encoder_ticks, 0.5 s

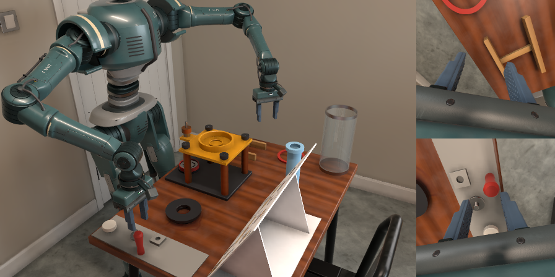R joints 53 72 -80 93 -103 66 23, 401 -430 115, 0 -1 -100, 1 -100 1, 43. L joints 88 49 -116 93 -93 62 3, 469 280 152, 0 1 -100, -66 -75 -1, 58. Torso joints 492. Base. Camera 1029 -1023 818, -48 74 -47, 85 53 -4
2656,2866,1135,3107,872,2799,2308,43,3050,2604,723,3102,988,2758,2086,58,492,0,0,2048

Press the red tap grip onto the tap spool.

2646,2858,1133,3072,875,2781,2281,43,3050,2604,723,3102,988,2758,2087,58,492,0,0,2048
